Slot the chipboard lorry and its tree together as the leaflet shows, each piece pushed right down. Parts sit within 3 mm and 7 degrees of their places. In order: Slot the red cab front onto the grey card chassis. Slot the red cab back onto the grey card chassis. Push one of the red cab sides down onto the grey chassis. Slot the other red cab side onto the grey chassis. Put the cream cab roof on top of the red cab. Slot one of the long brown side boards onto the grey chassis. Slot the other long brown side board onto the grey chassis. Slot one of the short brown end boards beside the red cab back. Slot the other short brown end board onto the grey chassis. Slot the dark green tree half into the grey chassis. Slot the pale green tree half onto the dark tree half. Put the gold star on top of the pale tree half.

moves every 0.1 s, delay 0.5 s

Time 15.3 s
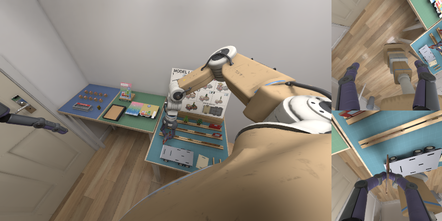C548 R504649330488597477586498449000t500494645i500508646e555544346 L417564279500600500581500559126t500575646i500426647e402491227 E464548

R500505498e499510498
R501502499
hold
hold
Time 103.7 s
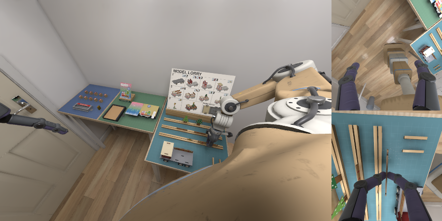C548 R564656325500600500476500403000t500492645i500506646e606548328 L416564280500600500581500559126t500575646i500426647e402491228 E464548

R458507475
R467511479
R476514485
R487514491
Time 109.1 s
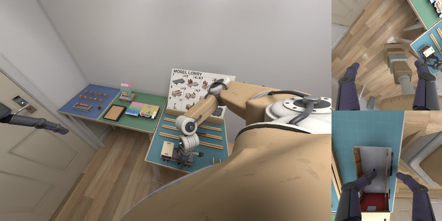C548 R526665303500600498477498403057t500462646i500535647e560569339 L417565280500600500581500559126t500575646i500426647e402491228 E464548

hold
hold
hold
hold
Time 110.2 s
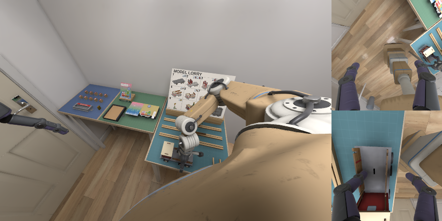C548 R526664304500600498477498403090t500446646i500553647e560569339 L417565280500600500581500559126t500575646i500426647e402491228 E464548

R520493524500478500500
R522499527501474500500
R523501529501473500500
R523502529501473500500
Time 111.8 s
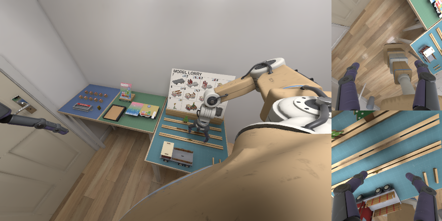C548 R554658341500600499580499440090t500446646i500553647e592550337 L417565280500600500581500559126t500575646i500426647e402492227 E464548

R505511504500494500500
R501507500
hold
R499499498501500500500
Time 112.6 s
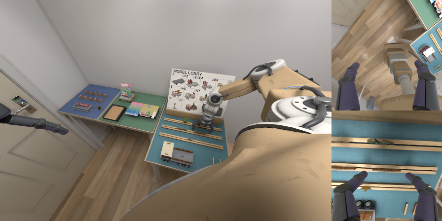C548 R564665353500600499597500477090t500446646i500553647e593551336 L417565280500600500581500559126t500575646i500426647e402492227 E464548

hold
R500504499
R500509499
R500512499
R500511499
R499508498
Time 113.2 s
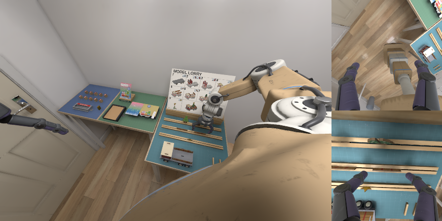C548 R564665353500600500597500477090t500446646i500553647e593551336 L417565280500600500581500559126t500575646i500426647e402492227 E464548

R500504498500501500500
hold
hold
hold
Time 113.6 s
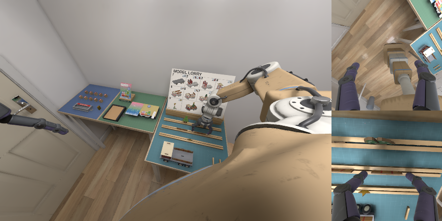C548 R564669353500600500597500477090t500446646i500553647e592553336 L417565280500600500581500559126t500575646i500426647e402492227 E464548

Rt500507500i500495500
hold
Rt500505500i500495500
Rt500501500i500495500
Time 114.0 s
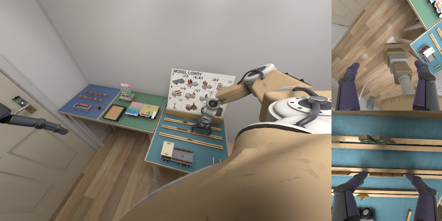C548 R564671353500600500597500476090t500446646i500553647e590555336 L417565280500600500581500559126t500575646i500426647e402492227 E464548

Ri500495500
Rt500501500i500495500
Rt500501500i500497500
Rt500505500i500491500
Rt500510500i500485499
Rt500511500i500484499
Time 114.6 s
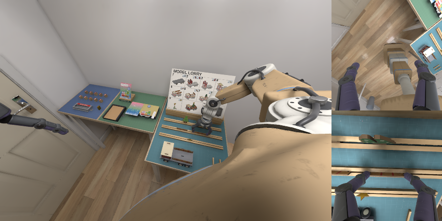C548 R564671353500600500597500476079t500452646i500547647e590555336 L417565280500600500581500559126t500575646i500426647e402492227 E464548

R499496499t500513499i500482498
R499491499t500513499
R499483497501501500500
R497476495500503500500
R489474490500510500500
R478478481500521500500
R469482474500529499500e491497506
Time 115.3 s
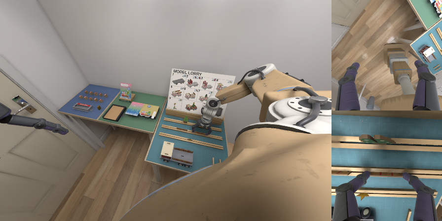C548 R564671353500600500597500476075t500453646i500544647e591554336 L417565280500600500581500559126t500575646i500426647e402492227 E464548

R465485470500532499500e482500510
R463487469500535500500
R464488469499535500500
R463488468499535500500
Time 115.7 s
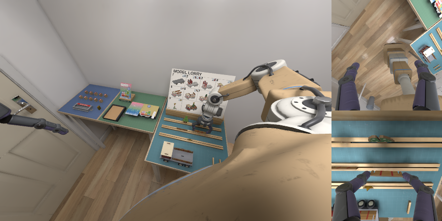C548 R562663351499600500595501470075t500453646i500545647e594550335 L417565279500600500581500559126t500575646i500426647e402492227 E464548

R463489468500535500500
R463490468500535500500
R464492469500535500500
R466494471500533500500
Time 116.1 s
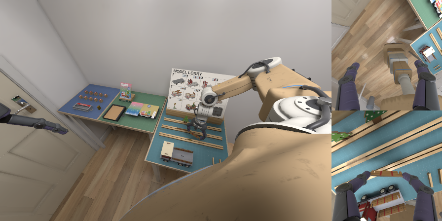C548 R548656340500600501573501431075t500453646i500545647e589550338 L417564280500600500581500559126t500575646i500426647e402491227 E464548

R469495473499531500500e457507502
R474499477499526500500
R481506482500519499500
R488510488500512500500
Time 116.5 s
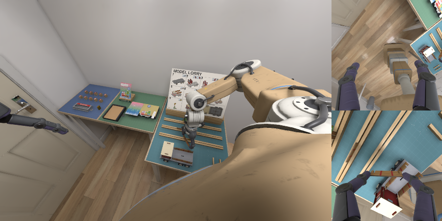C548 R532652327500600501530501405075t500453646i500545647e575554342 L417564280500600500581500559126t500575646i500426647e402491227 E464548

R495509495500505500500
R499506499
hold
R501499499
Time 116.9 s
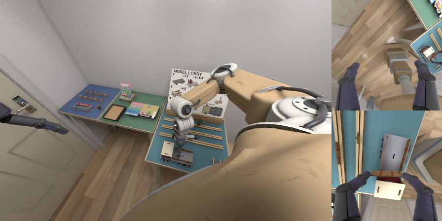C548 R519652316500600500484500401075t500453646i500545647e556560343 L417565280500600500581500559126t500575646i500426647e402491228 E464548

hold
hold
hold
hold
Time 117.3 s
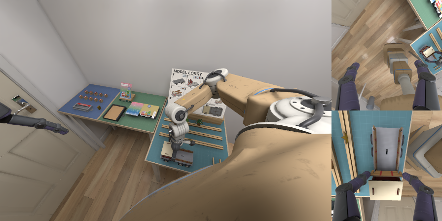C548 R516655314501600500477500403075t500453646i500545647e554562342 L417565280500600500581500559126t500575646i500426647e402491228 E464548

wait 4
R500500499500500501500
hold
R500502498501500501500
R500504498
R500505499
R500504499
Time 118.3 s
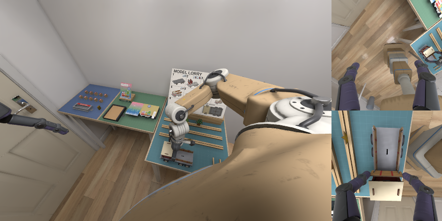C548 R517656314500600500477500403075t500453646i500545647e555562342 L417565280500600500581500559126t500575646i500426647e402491228 E464548

R500504499
R500504499
R500504498
R500503498
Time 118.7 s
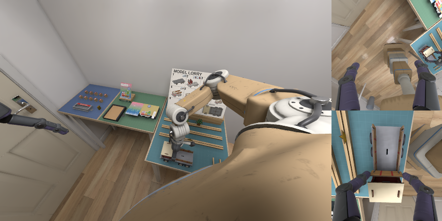C548 R516657314499600501477501403075t500453646i500545647e555563342 L417565280500600500581500559126t500575646i500426647e402491228 E464548

R500503499
R500503499
R500504499
R500504499
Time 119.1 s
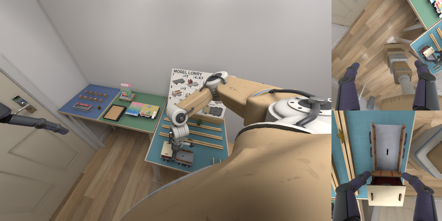C548 R516660314499600501477501403075t500453646i500545647e555565341 L417565280500600500581500559126t500575646i500426647e402491228 E464548

R500503499
hold
R501500499
R500500499
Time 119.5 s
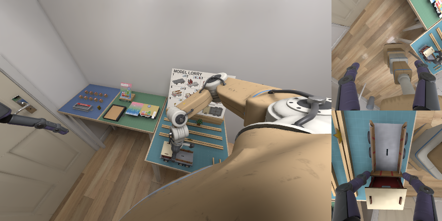C548 R516662314499600501477501403075t500453646i500545647e555565341 L417565280500600500581500559126t500575646i500426647e402491228 E464548

R500500499
R500500499
hold
hold
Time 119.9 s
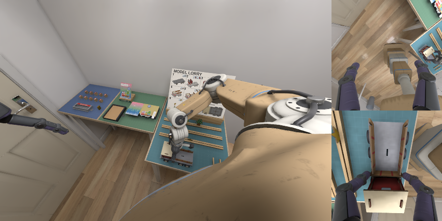C548 R516663314499600501477501403075t500453646i500545647e555566340 L417565280500600500581500559126t500575646i500426647e402491228 E464548

Rt500509500i500486499
Rt500503500i500495500
Rt500499500i500501500
Rt500497500i500503500
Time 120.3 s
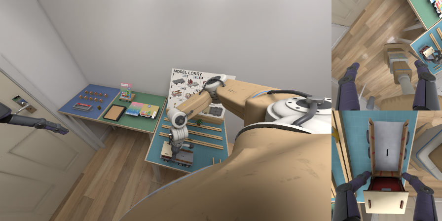C548 R516664314499600501477501403075t500453646i500545647e555567340 L417565280500600500581500559126t500575646i500426647e402491228 E464548

Rt500495500i500505500
Rt500493500i500508500
Rt500496500i500506500
hold
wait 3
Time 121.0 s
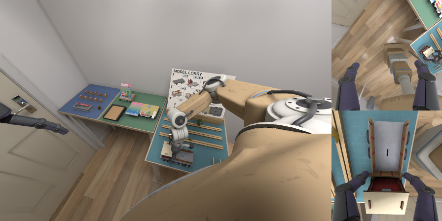C548 R516664314499600501477501403084t500449646i500549647e555567340 L417565280500600500581500559126t500575646i500426647e402491228 E464548

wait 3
R500498498
R500493498
R500487499
R501479500
R502475502500497500500
R505478512500487498500
R508487524499476497500
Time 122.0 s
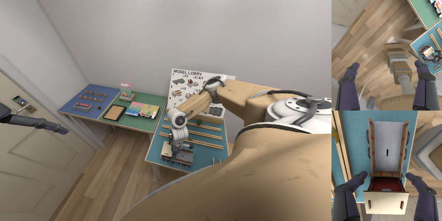C548 R516663314499600501477501403091t500446646i500554647e555566340 L417565280500600500581500559126t500575646i500426647e402491228 E464548

R511495532499469497500
R513501534500467497500e510488503
R513503534501465497500e506488503
R512504535502464497500
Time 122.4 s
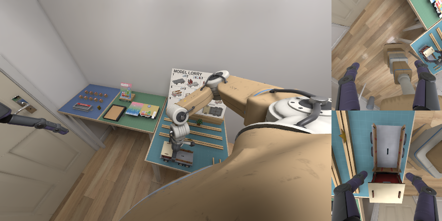C548 R517656315499600501478501402091t500446646i500554647e556563342 L417565280500600500581500559126t500575646i500426647e402491228 E464548

R512504535502464497500
R512504534502465497500
R513504534503465498500
R513504534503465498500
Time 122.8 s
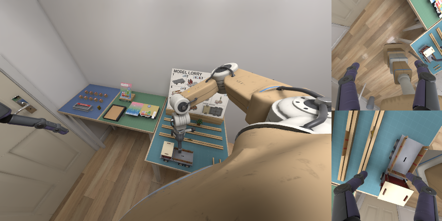C548 R521654329503600501525500403091t500446646i500554647e561555344 L417565280500600500581500559126t500575646i500426647e402491227 E464548

R513505531503467498500
R511506528503471499500
R508509522503477500500
R505511515503483500500
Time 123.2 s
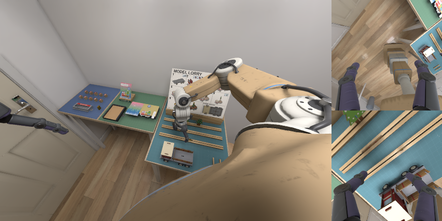C548 R526656342506600505564500423091t500446646i500554647e563553344 L417564280500600500581500559126t500575646i500426647e402491227 E464548

R503511507502491500500
R501509501501497500500
hold
hold
